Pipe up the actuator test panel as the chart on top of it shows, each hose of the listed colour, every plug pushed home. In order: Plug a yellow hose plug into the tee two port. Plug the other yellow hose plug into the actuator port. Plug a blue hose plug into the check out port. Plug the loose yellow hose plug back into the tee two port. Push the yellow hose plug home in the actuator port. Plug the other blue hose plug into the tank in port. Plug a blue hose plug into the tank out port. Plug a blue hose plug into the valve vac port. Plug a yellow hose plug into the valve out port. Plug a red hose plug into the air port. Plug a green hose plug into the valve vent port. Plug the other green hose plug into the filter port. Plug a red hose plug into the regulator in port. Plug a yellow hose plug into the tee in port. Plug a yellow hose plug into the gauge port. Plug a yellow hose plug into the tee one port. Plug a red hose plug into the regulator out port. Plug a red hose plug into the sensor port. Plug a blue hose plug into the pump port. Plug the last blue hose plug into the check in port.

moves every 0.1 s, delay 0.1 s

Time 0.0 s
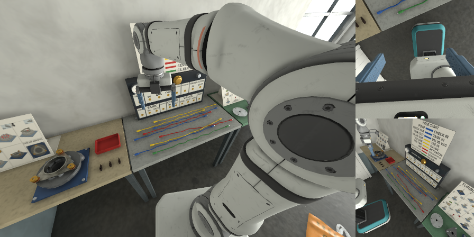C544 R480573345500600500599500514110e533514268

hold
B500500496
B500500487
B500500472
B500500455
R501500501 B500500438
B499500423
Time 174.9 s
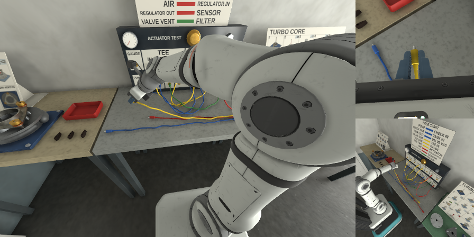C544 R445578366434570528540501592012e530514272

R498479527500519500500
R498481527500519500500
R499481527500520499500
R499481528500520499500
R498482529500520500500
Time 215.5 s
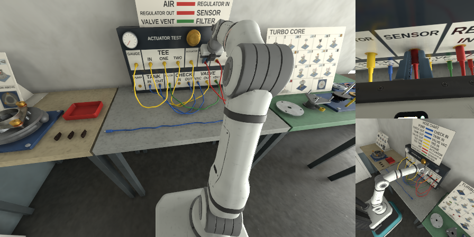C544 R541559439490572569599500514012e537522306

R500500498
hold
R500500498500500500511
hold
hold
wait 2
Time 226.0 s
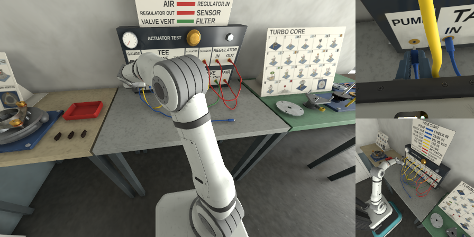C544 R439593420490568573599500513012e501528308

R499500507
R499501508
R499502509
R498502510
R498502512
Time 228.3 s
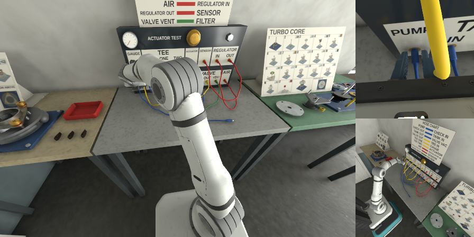C544 R438593424490567573599500513023e500530310

R503484481
R505477468500501500500
R506477460499503500500
R507478453499508500500
R508480449500512500500
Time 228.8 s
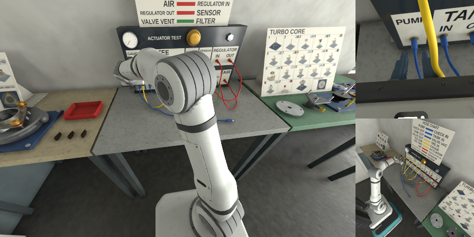C544 R440585412492567573599500511023e505524301

R508483446500516500500
R509484446500518500500
R511486445500520499500
R516488446500520499500
R526490450499520500500
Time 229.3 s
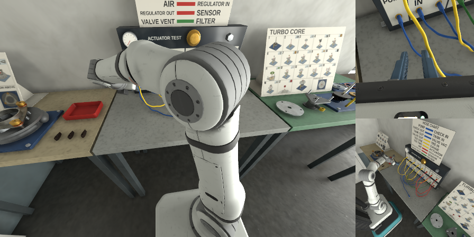C544 R445576384512567573599500483023e510518285

R536492456499520500500
R546496465500521500500
R552500473500521499500
R557503483499521499500
R559505490499521500500
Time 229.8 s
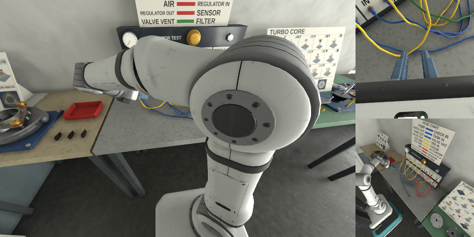C544 R467573362539567563585500447023e522515275

R560506495500521500500
R560506497500520499500
R560506498500520499500
R560507499500520500500
R559506499500521500500
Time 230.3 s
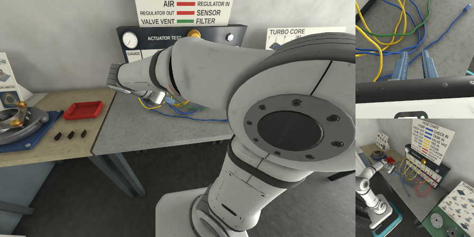C544 R496576360557567547563500422023e528514271

R559506499499521499500
R558507499499520499500
R558507498500520500500
R558507498500520500500
R558509499500519499500
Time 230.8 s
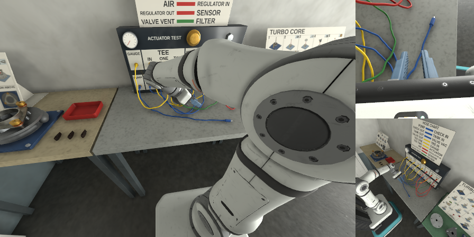C544 R529580359571568520527500404023e532514270

R557512499500518499500
R555515499500517499500
R549519499500513500500
R541523499500508500500
R528522499500504500500
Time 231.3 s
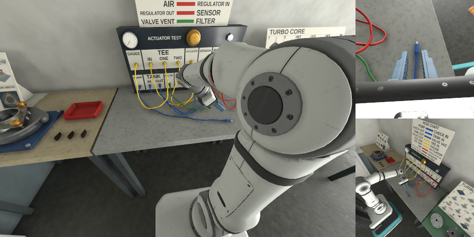C544 R557588359574567499499500400023e532514275

R516520500
R507513501
hold
hold
hold
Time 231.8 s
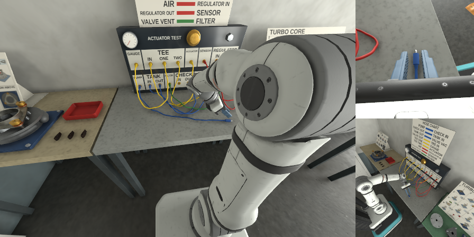C544 R563595359574567498497500400023e532514277

R503507500501502499500
R505514499501503499500
R505520500500503499500
R504520499500503500500
R502517500
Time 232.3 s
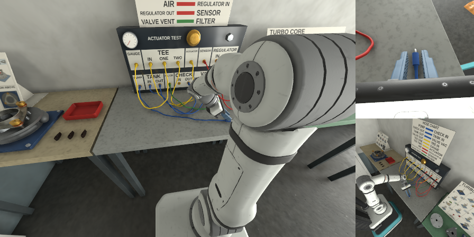C544 R565602359575566495493500400023e531515282

R501511499
R500506500
R500502500
hold
R500499499500500500477
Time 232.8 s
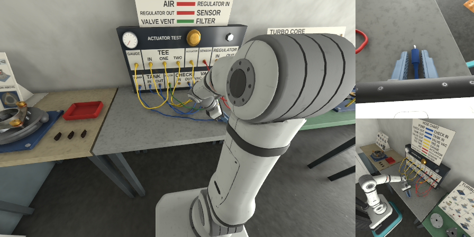C544 R566605359574567495492500400023e531515284

hold
R500500500
hold
hold
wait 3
R500489500
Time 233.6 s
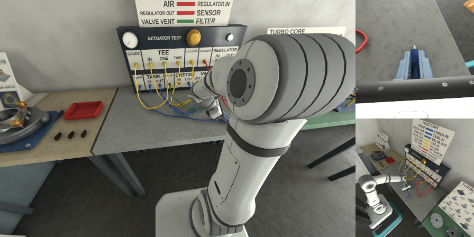C544 R566605359574567494492500400013e531515284

R499477501500499500500
R493468503500495500500
R487466507500489500500
R483470509500484500500
R481475510500482499500
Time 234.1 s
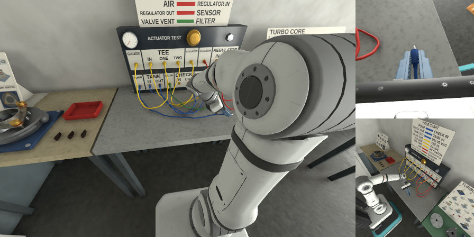C544 R563593360574567500500500400013e532514276

R479481512500481499500
R478483512500481500500
R477484512500481500500
R476486513500481500500
R476487513500481500500
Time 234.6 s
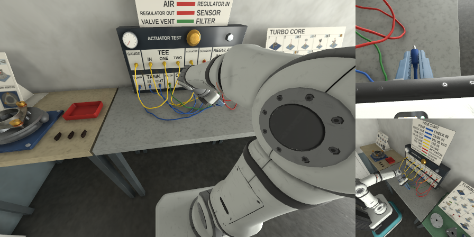C544 R551582366571566525534500406013e533514266

R476488513500481500500
R475488513500481500500
R475489514499481500500
R475490514500481501500
R475491514500480501500
